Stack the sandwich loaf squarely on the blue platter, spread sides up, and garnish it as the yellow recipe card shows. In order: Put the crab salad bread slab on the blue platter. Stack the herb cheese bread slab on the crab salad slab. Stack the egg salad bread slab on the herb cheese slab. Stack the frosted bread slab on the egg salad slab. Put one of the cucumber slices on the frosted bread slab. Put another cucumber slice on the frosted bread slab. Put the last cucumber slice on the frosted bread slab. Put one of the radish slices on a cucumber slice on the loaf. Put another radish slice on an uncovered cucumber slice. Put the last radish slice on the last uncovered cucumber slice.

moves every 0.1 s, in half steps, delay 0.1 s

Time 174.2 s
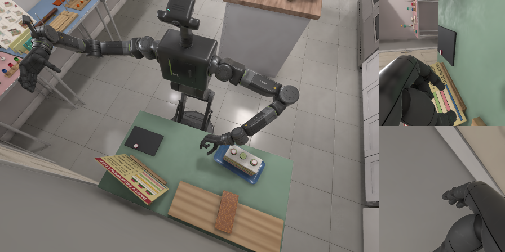C566 R361631358567518428427495431096t515488623i521606624m504606625r487607622l472604602e357687457 L512745325452571448573500432022t515479625i515427626m506457575r490460566l479461559e613697372

L394500520500510500500
L394500520500510500500
L394498520500512500500
L396498522500512500500
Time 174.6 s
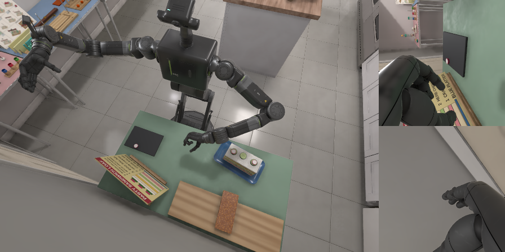C566 R361631358567518428427495432096t515488623i521606624m504606625r487607622l472604602e357687457 L488745329448571452567500426022t515479625i515427626m506457575r490460566l479461559e597713359

L393498521501510501500
L394498520501510501500
L397498520500510500500
L396498522499512501500
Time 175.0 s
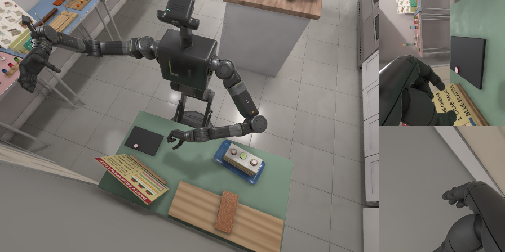C566 R360631358567518428427495432096t515488623i521606624m504606625r487607622l472604602e357687457 L465745333444571457561500421022t515479625i515427626m506457575r490460566l479461559e576722349

L396500522499512501500
L397504520500510500500
L397512520500510500500e396508483
L403528520499510501500
